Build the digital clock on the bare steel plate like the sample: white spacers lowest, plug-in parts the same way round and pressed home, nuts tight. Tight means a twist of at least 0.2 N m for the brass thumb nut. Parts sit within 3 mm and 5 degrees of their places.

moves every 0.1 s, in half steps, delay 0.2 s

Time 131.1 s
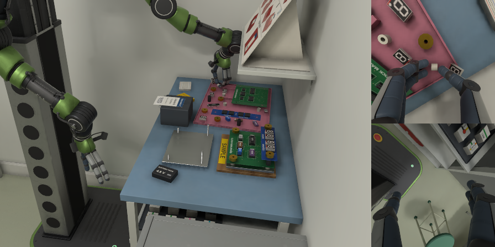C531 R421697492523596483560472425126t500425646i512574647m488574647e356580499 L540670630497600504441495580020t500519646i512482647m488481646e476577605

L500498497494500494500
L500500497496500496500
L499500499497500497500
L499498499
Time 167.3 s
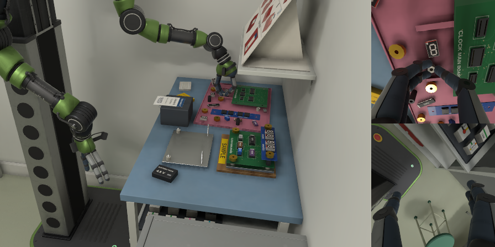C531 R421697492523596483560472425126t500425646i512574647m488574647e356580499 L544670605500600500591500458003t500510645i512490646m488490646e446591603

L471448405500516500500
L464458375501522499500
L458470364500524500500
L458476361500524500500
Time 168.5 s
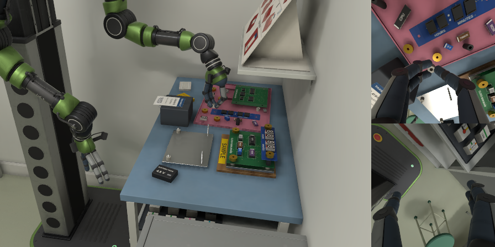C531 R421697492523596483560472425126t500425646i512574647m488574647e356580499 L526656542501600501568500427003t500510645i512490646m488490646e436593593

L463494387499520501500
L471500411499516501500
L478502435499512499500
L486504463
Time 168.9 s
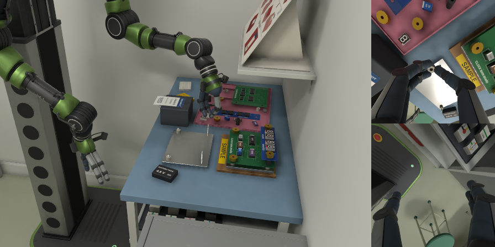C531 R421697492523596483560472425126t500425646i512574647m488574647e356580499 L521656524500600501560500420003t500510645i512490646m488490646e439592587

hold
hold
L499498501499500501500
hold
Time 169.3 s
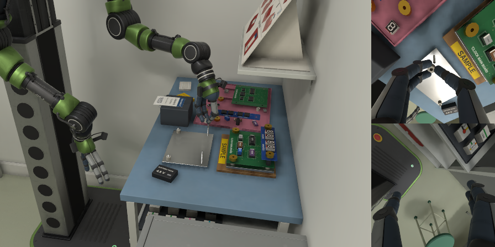C531 R421697492523596483560472425126t500425646i512574647m488574647e356580499 L519656520501600500557500418003t500510645i512490646m488490646e440591585

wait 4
L499500501
hold
Lt500494497i500507497m500506498
hold
hold
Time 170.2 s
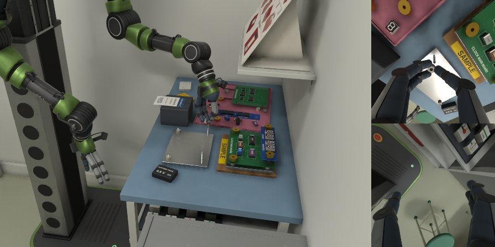C531 R421697492523596483560472425126t500425646i512574647m488574647e356580499 L519656520500600500557500418003t500510645i512490646m488490646e440591585

hold
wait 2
L501500501503500500500
L506502500506500503500
L510504499507500504500
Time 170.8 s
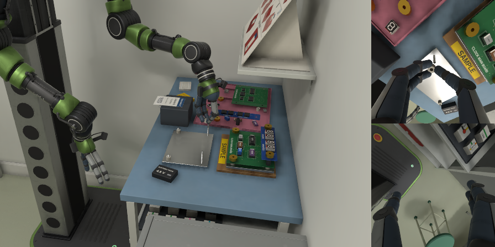C531 R421697492523596483560472425126t500425646i512574647m488574647e356580499 L519656520500600500557500418003t500511644i512490646m488490646e440591585

L511506497508500506500
L510506499507500504500
L506508500
L501508501501500501500
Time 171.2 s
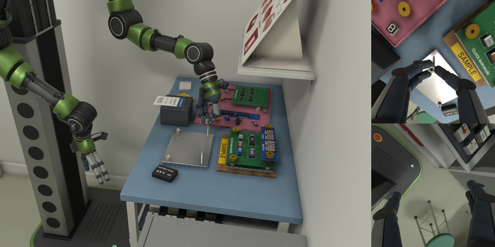C531 R421697492523596483560472425126t500425646i512574647m488574647e356580499 L521657519497600505557505418003t500511644i512490646m488490646e444590583

L499510501
L499510501
L499510501
hold
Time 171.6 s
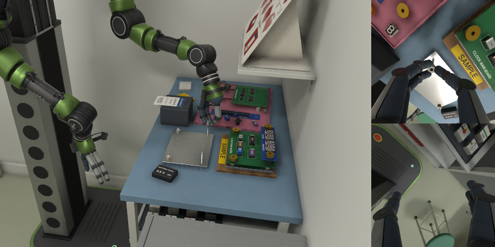C531 R421697492523596483560472425126t500425646i512574647m488574647e356580499 L521659519497600505557506418003t500511644i512490646m488490646e445589582

hold
L499500501
hold
hold
L499508501
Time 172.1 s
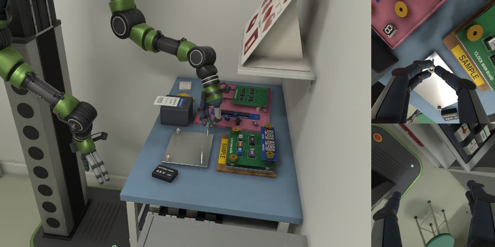C531 R421697492523596483560472425126t500425646i512574647m488574647e356580499 L521660519497600505557506418003t500511644i512490646m488490646e445589582

L499520501
L499530501
L499536501
L499536501
L499534501500500500500
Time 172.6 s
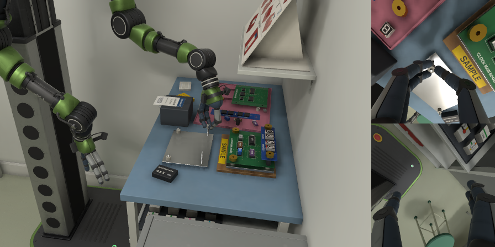C531 R421697492523596483560472425126t500425646i512574647m488574647e356580499 L521664520496600506557507418003t500511644i512490646m488490646e446589581

L499526501
L499520501
hold
hold
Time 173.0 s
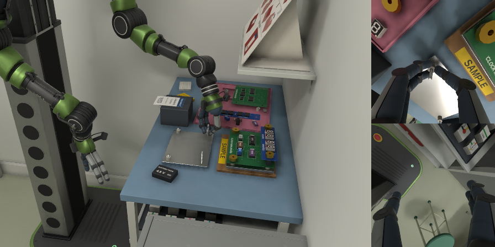C531 R421697492523596483560472425126t500425646i512574647m488574647e356580499 L521670520496600506557507418003t500511644i512490646m488490646e447589580

hold
hold
Lt500497499i500503499m500503499
L499498501t500499500i500501500m500501500
Lt500502500i500498500m500498500
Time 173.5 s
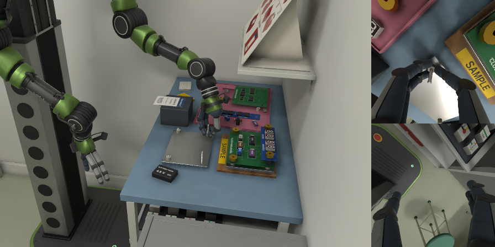C531 R421697492523596483560472425126t500425646i512574647m488574647e356580499 L521670520496600506557507418003t500511644i512490646m488490646e447589580

L499494501t500503500i500497500m500497500
L499484501t500504500i500496500m500496500
L500468500t500506500i500494500m500493500
L499450501
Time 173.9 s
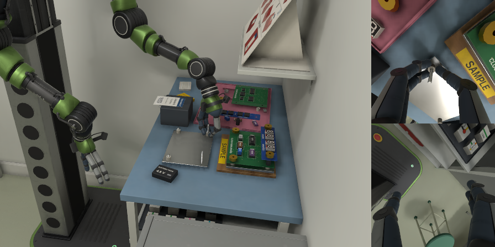C531 R421697492523596483560472425126t500425646i512574647m488574647e356580499 L521669520496600506557507418011t500515645i512486646m488487647e447589581

L500436500i500496500
L499438501t500502500
L500448503t500501501
L501452513500498500500t500501501
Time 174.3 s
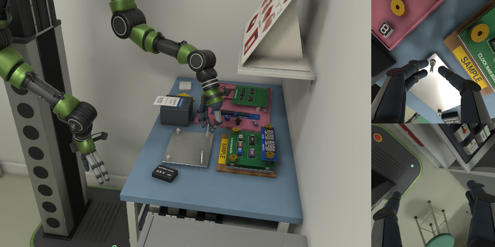C531 R421697492523596483560472425126t500425646i512574647m488574647e356580499 L522659520497600505557506418020t500519645i512482646m488482647e445589582

L504448527499494499500
L514438557499486499500
L520430585497478497500
L525428608496472496500
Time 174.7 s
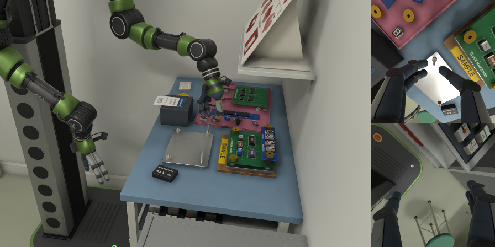C531 R421697492523596483560472425126t500425646i512574647m488574647e356580499 L523650525497600504561505421021t500520646i512482646m488481647e443590584

L527432617496470496500
L527440612496472496500
L522448599497474497500
L518460578497480497500
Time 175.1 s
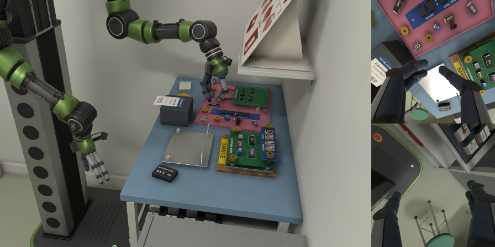C531 R421697492523596483560472425126t500425646i512574647m488574647e356580499 L528639544499600501573501432021t500520646i512482646m488481647e438592591

L513472558499486499500
L508482534
L503490514500496500500
L500496503
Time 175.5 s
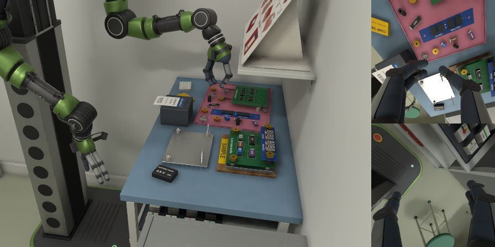C531 R421697492523596483560472425126t500425646i512574647m488574647e356580499 L530634553500600500579500438021t500520646i512482646m488481647e436593594

hold
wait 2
L499500501
R499508501e500508500 L499506501e500508500
R499520501e500522500 L499520501e500522500
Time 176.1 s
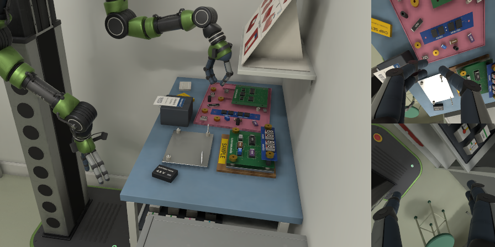C531 R421697492523596483560472425126t500425646i512574647m488574647e356580499 L530634553500600500579500439021t500520646i512482646m488481647e437593594

R500538500e500538500 L497538500e500538500
R500554500e503550500 L497554500e499548501
R500564500e507556499 L497564500e497552500
R499560501e506556500 L499560501e499552501
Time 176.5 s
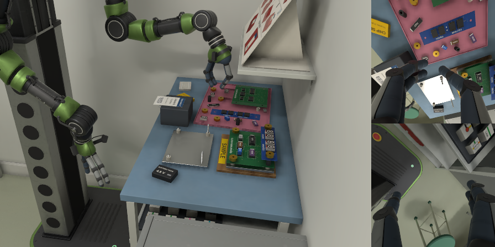C531 R421704492523596483560472425126t500425646i512574647m488574647e356586498 L530641553500600500579500439021t500520646i512482646m488481647e436598594

R500554500e501554501 L499554501e500552500
R497554500e500552500 L500552500e500552500
R497552500e500552500 L500552500e500552500
R499550501e500552500 L499550499e500552500
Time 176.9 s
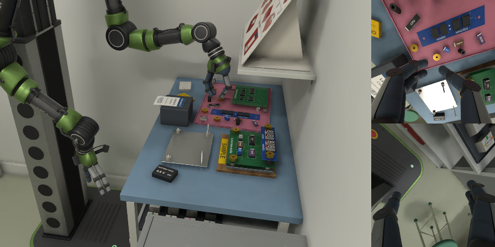C531 R421714492523596483560472425126t500425646i512574647m488574647e357595498 L530651553500600500579500439021t500520646i512482646m488481647e436607594

R500550500e500552500 L497550500e500552500
R500550500e499552501 L497548500e500552500
R500548500e499552501 L499548501e500552500
R499540501e493548501 L499540501e501552499
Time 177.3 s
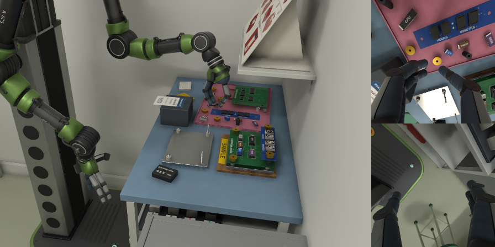C531 R422722492523596483560472425126t500425646i512574647m488574647e357604498 L530660553500600500579500439021t500520646i512482646m488481647e436616594

R497526500e490536501 L499526501e501540499
hold
hold
hold
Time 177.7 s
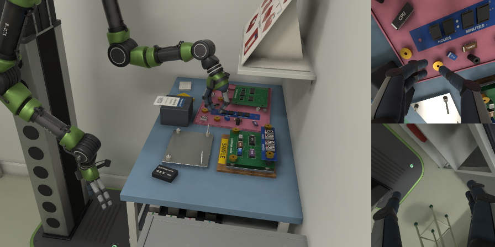C531 R421726492523596483560472425126t500425646i512574647m488574647e356610499 L530664553500600500579500439021t500520646i512482646m488481647e436623594

hold
L504500501
L524502510500496497500
L551502520501492496500
L589504536500486492500
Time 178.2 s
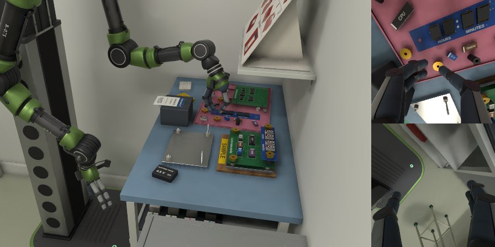C531 R421726492524596483560472425126t500425646i512574647m488574647e356610499 L532664554500600500580500439021t500520646i512482646m488481647e437623594

L620506547499482490500
L640508555497478489500
L644508557499478487500
L636506554500480489500
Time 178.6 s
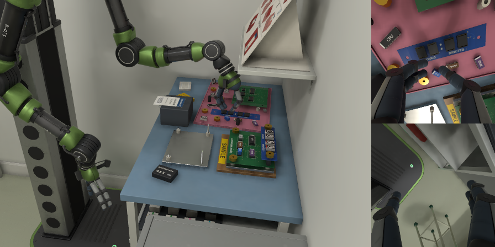C531 R421726492524596483560472425126t500425646i512574647m488574647e356610499 L549665561505600499585496447021t500520646i512482646m488481647e449620592

L620504547499484490500
L595498538499488493500
L568494528499492496500
L540492517
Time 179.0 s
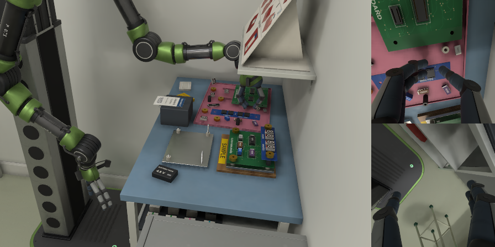C531 R421727492523596483560472425126t500425646i512574647m488574647e356610499 L572666570510600499590491456021t500520646i512482646m488481647e464613592

hold
hold
hold
hold
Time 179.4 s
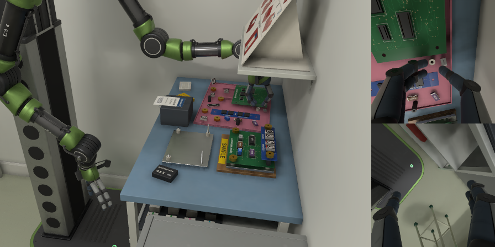C531 R421727492523596483560472425126t500425646i512574647m488574647e356610499 L576666571510599499590490457021t500520646i512482646m488481647e469611592

hold
hold
L497500497
hold
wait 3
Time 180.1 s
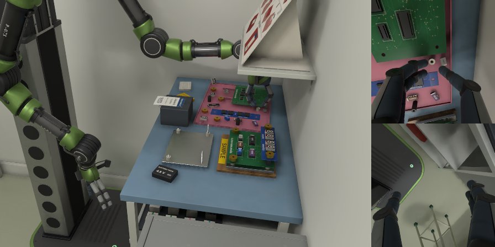C531 R421727492523596483560472425126t500425646i512574647m488574647e356610499 L575666571510599499590490457021t500520646i512482646m488481647e468611592

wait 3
L500506500501500507500t500498499i500501500m500501500
L500516500501502513500t500494498i500503499m500504499
L500524500503502517500t500498500i500501500m500501500
L499528501501502516500t500497499i500502499m500503499
L497524500t500501501i500501501m500501501
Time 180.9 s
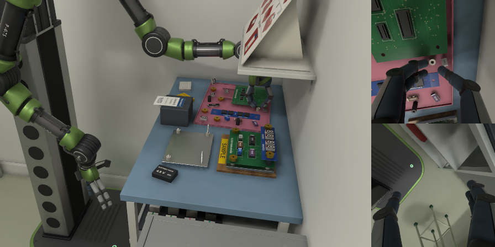C531 R421727492523596483560472425126t500425646i512574647m488574647e356610499 L576668571505600500590496457016t500516645i512483646m488483646e472609592

L497516500t500498500i500501500m500502500
L497508500t500495499i500503499m500504499
Lt500501500i500500501m500499500
Li500500501
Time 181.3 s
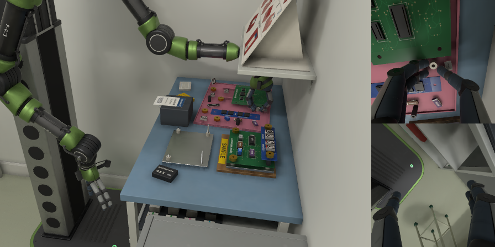C531 R421727492523596483560472425126t500425646i512574647m488574647e356610499 L575672571500600500590500456012t500515645i512484646m488485646e474607591

Lm500498501
hold
Li500499500
Lt500496501i500505500m500505500
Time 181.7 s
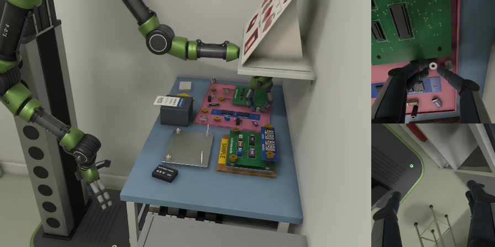C531 R421727492523596483560472425126t500425646i512574647m488574647e356610499 L575672571500600500590500456015t500517645i512485647m488484647e474607591

hold
Lt500496500i500505500m500505500
Lt500497500m500505500
Lt500499500i500501500m500505500
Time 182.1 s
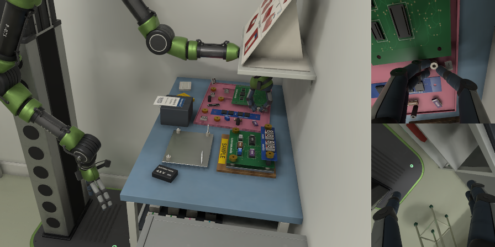C531 R421727492523596483560472425126t500425646i512574647m488574647e356610499 L576672571500600500590500456008t500514646i512488647m488489647e474607591

Lm500505500
Lt500497499i500503499m500501499
Lt500494498i500505498m500502499
Lt500491496i500508497m500504498
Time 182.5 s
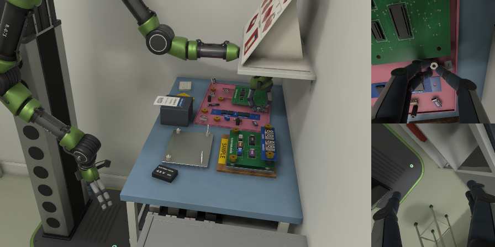C531 R421727492523596483560472425126t500425646i512574647m488574647e356610499 L575672571500600500590500456005t500513646i512488647m488493646e474607591

Lt500491496i500509497m500504498
Lm500504498
hold
hold
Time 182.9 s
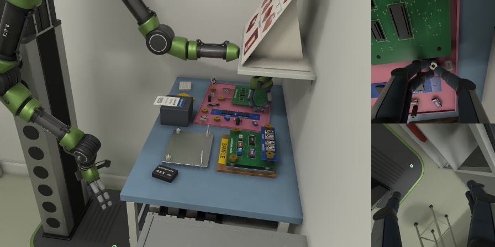C531 R421727492523596483560472425126t500425646i512574647m488574647e356610499 L575672571500600500590500456001t500511645i512488647m488497644e474607591

Lt500493498
hold
hold
hold
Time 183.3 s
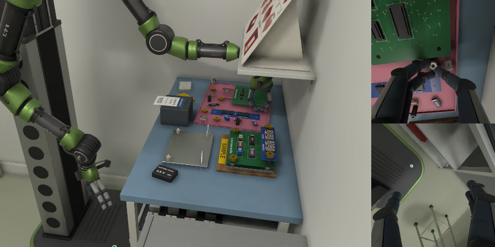C531 R421727492523596483560472425126t500425646i512574647m488574647e356610499 L575672571500600500590500456001t500511645i512487647m488498644e474607591

hold
hold
hold
hold
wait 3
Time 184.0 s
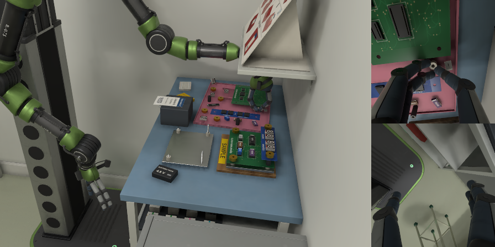C531 R421727492523596483560472425126t500425646i512574647m488574647e356610499 L575672571500600500590500456001t500511645i512487647m488498644e474607591

hold
hold
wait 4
Lt500494498i500510496
hold
